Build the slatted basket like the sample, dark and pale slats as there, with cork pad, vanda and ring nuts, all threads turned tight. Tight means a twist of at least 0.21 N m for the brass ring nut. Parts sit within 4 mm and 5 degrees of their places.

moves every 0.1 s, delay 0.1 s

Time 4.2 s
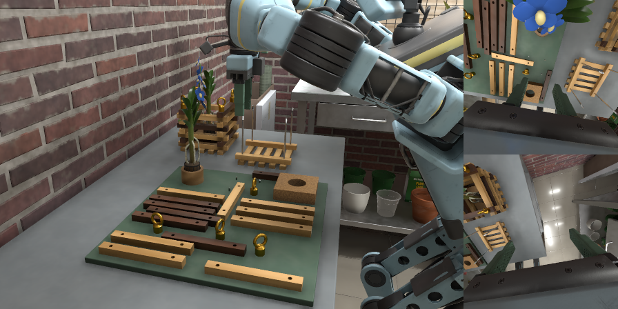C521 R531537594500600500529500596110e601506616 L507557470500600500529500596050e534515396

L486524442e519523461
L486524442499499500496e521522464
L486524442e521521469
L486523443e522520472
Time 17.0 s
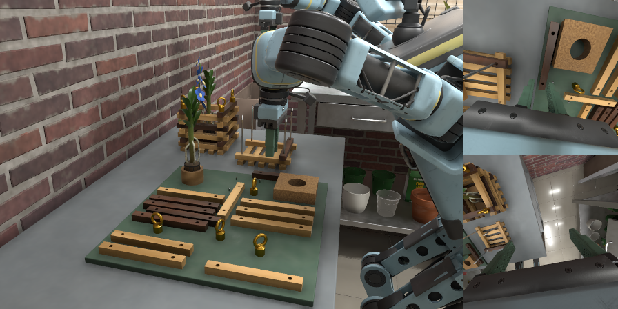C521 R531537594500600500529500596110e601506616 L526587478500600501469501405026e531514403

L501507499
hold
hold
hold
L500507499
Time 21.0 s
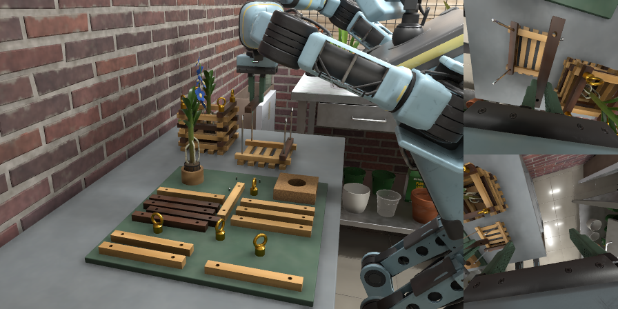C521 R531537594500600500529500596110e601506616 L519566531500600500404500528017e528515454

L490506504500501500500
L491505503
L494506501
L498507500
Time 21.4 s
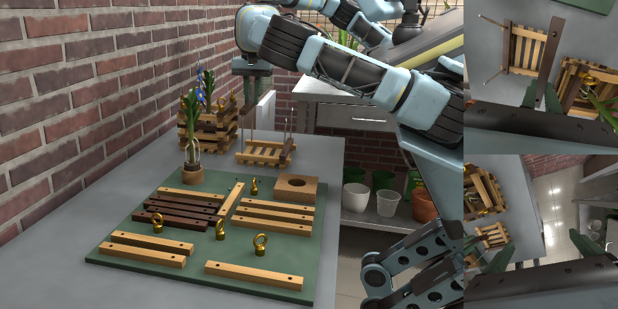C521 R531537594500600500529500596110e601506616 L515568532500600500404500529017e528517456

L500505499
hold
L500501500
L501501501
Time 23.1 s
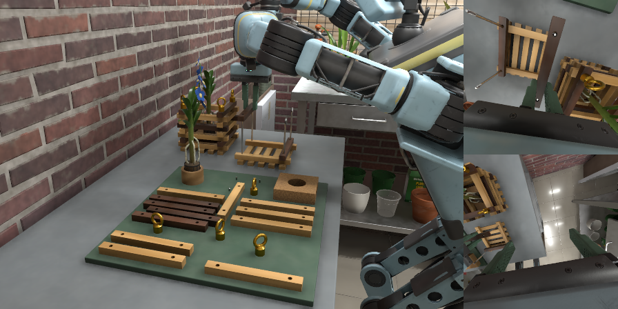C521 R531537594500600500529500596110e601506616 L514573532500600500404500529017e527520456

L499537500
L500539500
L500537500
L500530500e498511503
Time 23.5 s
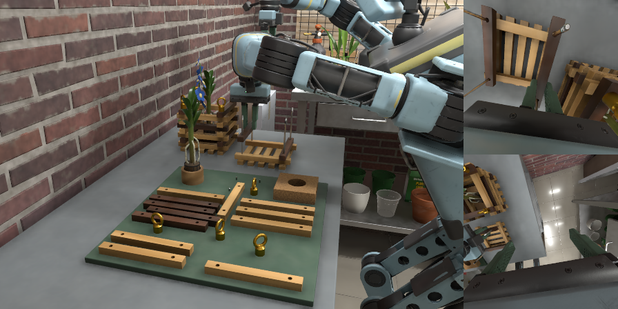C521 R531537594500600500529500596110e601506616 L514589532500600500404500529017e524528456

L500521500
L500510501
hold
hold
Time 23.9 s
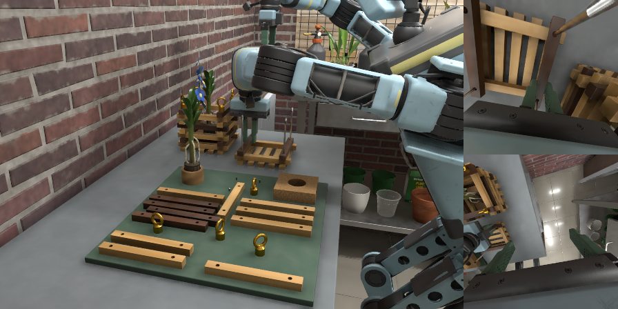C521 R531537594500600500529500596110e601506616 L514598532500600500404500529017e524531456

L501505500
hold
L501505500499500500512
hold
hold
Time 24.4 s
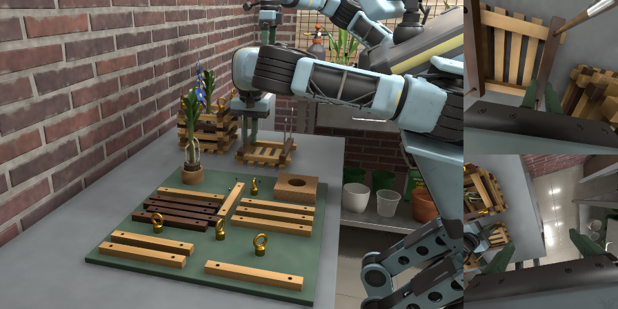C521 R531537594500600500529500596110e601506616 L514598532500600500404500529023e524531457

hold
L500497500
L500488500
L503479498501500500528
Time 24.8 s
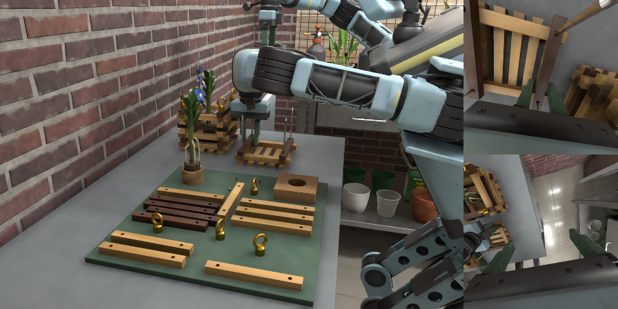C521 R531537594500600500529500596110e601506616 L514599532500600500404500529029e524531457

L517474491
L532473483500500500540
L542475476499500500540
L544479469499500500540
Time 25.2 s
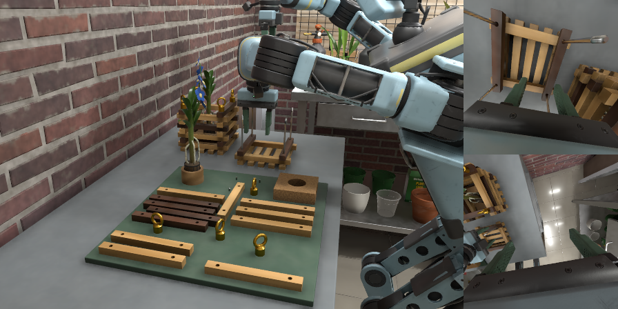C521 R531537594500600500529500596110e601506616 L519590530500600501404500529054e524525451

L538484460500500500530
L528489451500500499517e501485455
L515495444
L505499440
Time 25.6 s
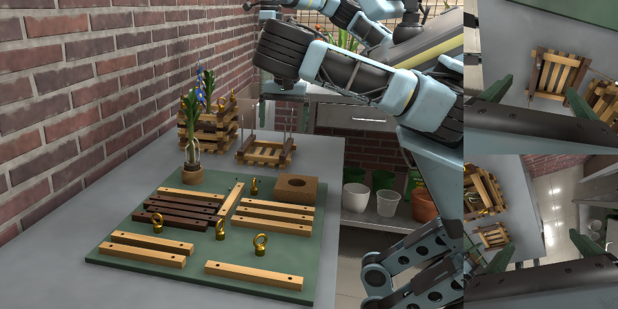C521 R531537594500600500529500596110e601506616 L538581512499600501404499529107e524517436

L501502439
L500503439e512506438
L499503439e517509437
L499503439e523511438
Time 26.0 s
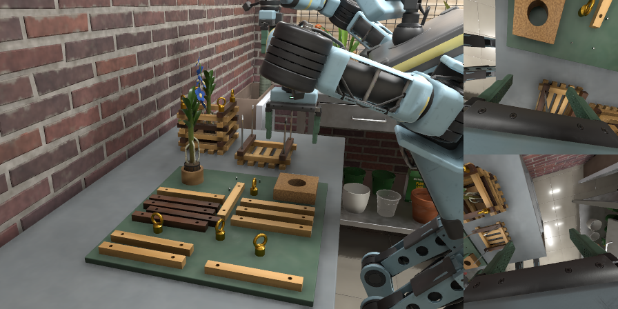C521 R531537594500600500529500596110e601506616 L539581485500600501404500529107e527518409

L499504442
L499506449
L499512465
L500517483
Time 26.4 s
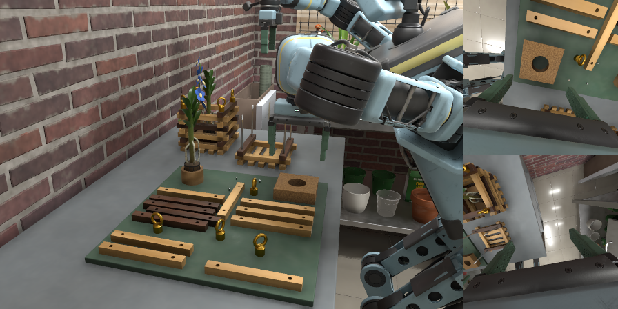C521 R531537594500600500529500596110e601506616 L539582463500600501404500529107e538525383

L499512495
hold
L500500500
hold
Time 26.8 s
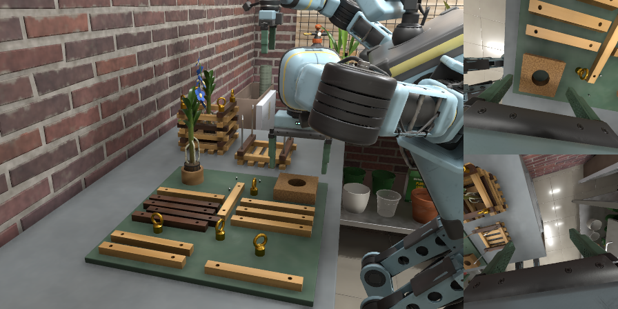C521 R531537594500600500529500596110e601506616 L538588456500600500404500529107e540529379

hold
hold
L500507500
L500514500500499500500
L499519500
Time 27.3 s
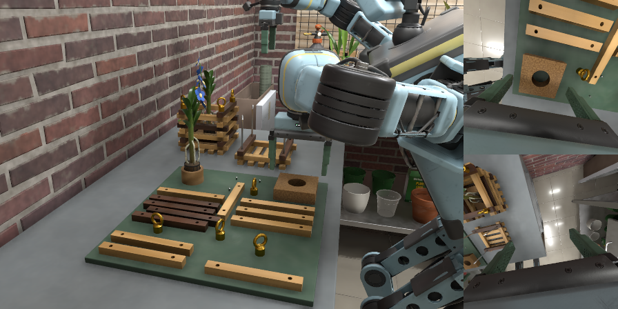C521 R531537594500600500529500596110e601506616 L539590456500600500404500529107e540529379

L499520500
L500518500e498503502
L500513500e499502501
L500507500
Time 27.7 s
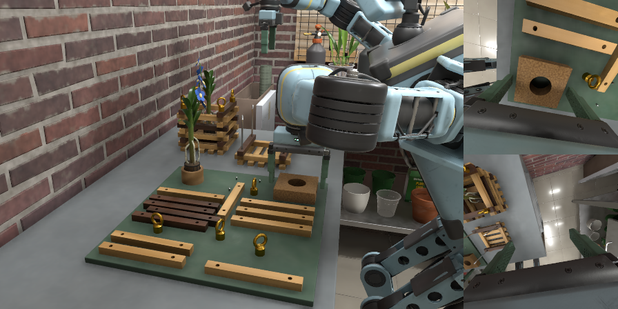C521 R531537594500600500529500596110e601506616 L538597456501600500404501528107e539532380

hold
hold
L500500500500500500495
hold
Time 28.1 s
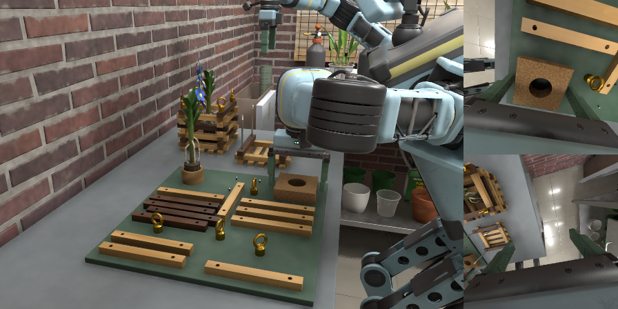C521 R531537594500600500529500596110e601507615 L538599456500600500404500528106e539533380

L500500500500500500495
hold
L500500500500500500495
hold
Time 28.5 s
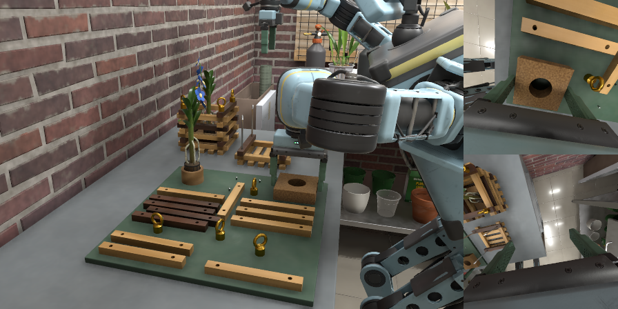C521 R531537594500600500529500596110e601507615 L538599456500600500404500528094e539533380

L500500500500500500495
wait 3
L500489501
L500478502500498500500
L499466511500491500500
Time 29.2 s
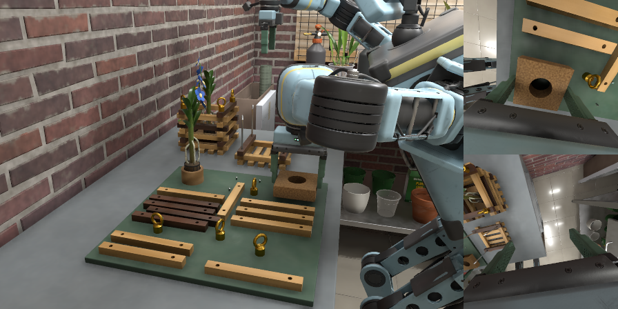C521 R531537594500600500529500596110e601507615 L538595457500600500404500528093e539532380

L498458521500482500500
L497454530500475500500e489467531
L497455536500470500500e490462536
L497456540500467500500e491464540
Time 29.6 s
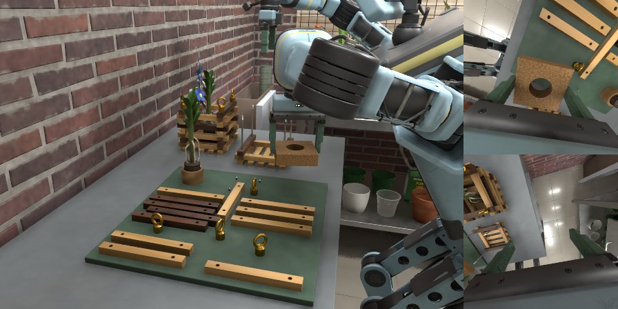C521 R531537594500600500529500596110e601506616 L537577467500600500400500498093e536522387

L497459542500466500500e489476542
L496466546500465500500e490480546
L495475551500463500500
L494486556500461501500e492487555
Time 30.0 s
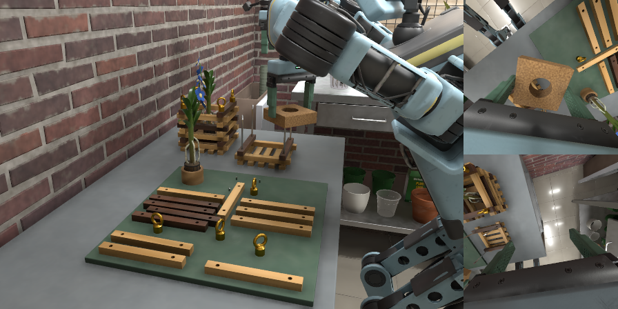C521 R531538594501600500529500596110e601506616 L536561486501600500415500448093e532510406

L495498557501462501500e493495555
L495509554501466501500
L495514548500471501500
L496514536501478500500
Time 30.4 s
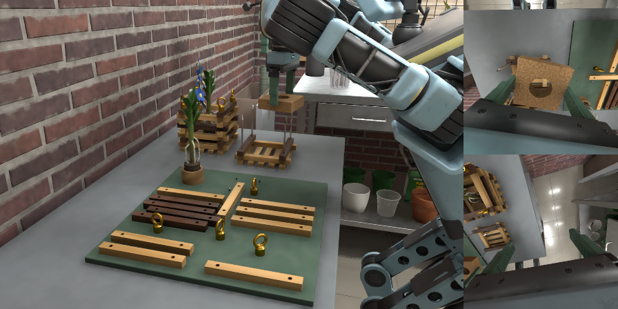C521 R531537594501600500529500596110e601506616 L534561510500600499454499411093e530505431

L497511524501485500500
L498506511
L499502503500498500500
hold
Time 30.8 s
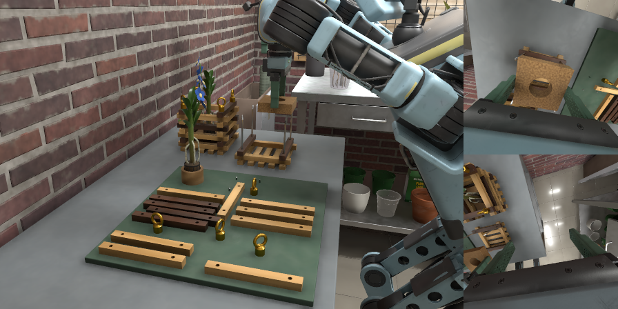C521 R531537594500600500529500596110e601506616 L533564519500600500471500404093e530506442

hold
L490502503
L482507505
L484521505500501500500
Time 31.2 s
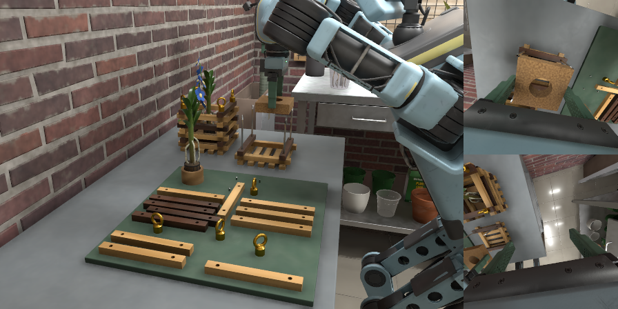C521 R531537594500600500529500596110e601506616 L530565520500600500472500404093e530507443

L491534503
L496541501
L499542500
L500540500e494516503
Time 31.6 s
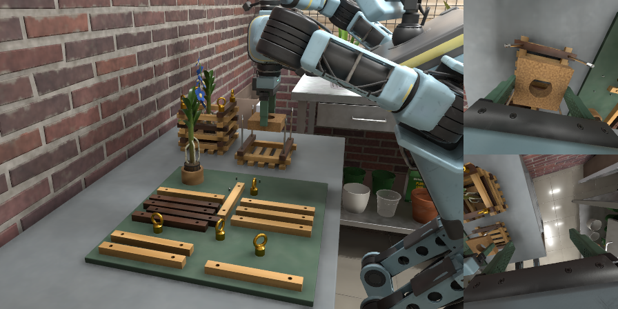C521 R531537594500600500529500596110e601506616 L526580521500600500471500404093e526514445

L500536500e496512503
L500527500e497510503
L500520500e497510502
L500517500
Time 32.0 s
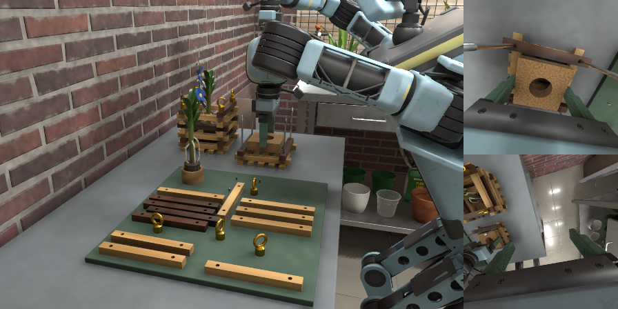C521 R531537594500600500529500596110e601506616 L526594521500600500471500404093e524520446

L500515500
L500509500
hold
hold
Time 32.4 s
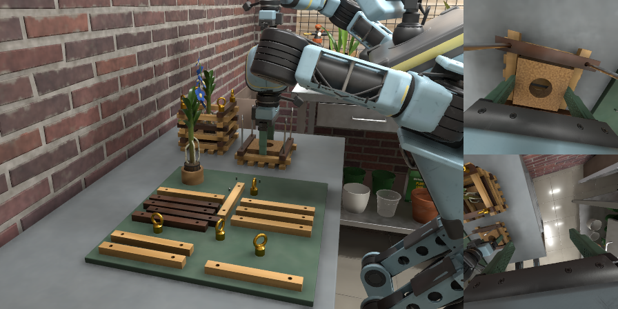C521 R531537594500600500529500596110e601506616 L526599521500600500471500404093e523523447

L500502500500500500510
L500502500500500500509
hold
hold
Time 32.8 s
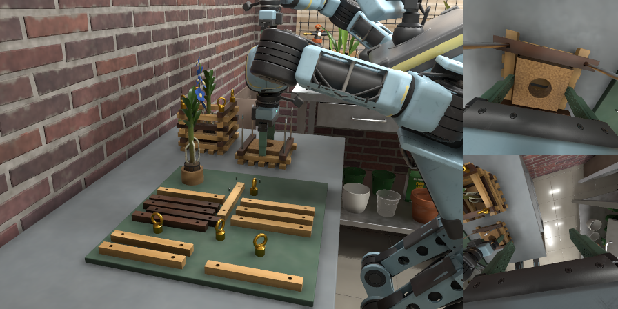C521 R531537594500600500529500596110e601506616 L526599521500600500471500404102e523523447

L500496500
L500486500
L499472497500502501493
L497460491500505500500
L493459479500512500479
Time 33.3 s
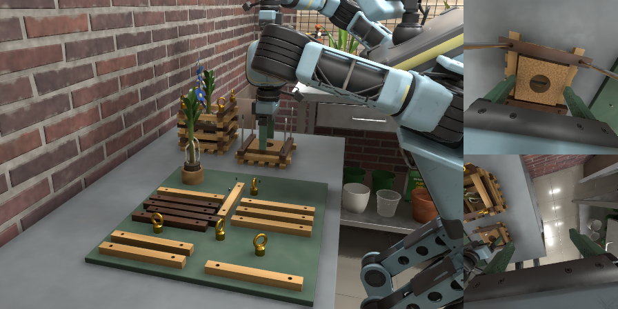C521 R531537594500600500529500596110e601506616 L526595521500600500471500404096e524520446

L488468464500522500500
L485482453500529500469
L482494448500532500500e500506450
L481503446499534500475e503509448
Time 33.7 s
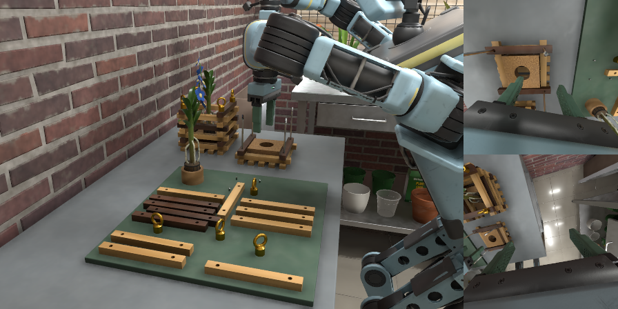C521 R531537594500600500529500596110e601506616 L522579507499600501443500418061e524516430

L481506446499534500500e506511449
L482506446499534499491
L482506446499534500500
L482506445500534500500
